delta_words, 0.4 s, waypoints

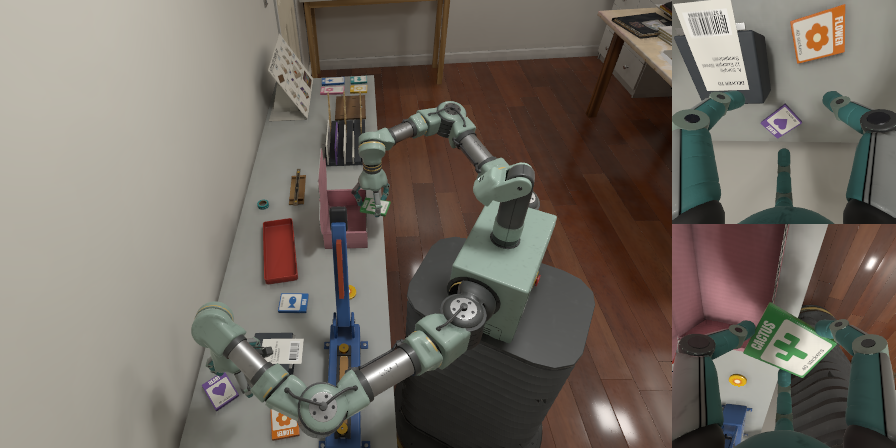R 56 1036 1156, 1 100 -2, 95 -1 -31, 76, tips 0 -44 147, 40 24 146, -40 24 146. L -303 1025 550, 3 100 7, 43 5 -90, 97, tips 0 57 147, 49 -28 146, -49 -28 146. Base. Camera 1175, -5 69 72, 100 7 0

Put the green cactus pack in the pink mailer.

R left 85 down 22 away 14 tipaway 1 ccw 16 close 15t500505499i483495497m515496497 L left 80 down 87 away 19 tipnear 4 ccw 11 tipleft 1 open 1t500500500i500500500m500500500 B500500500
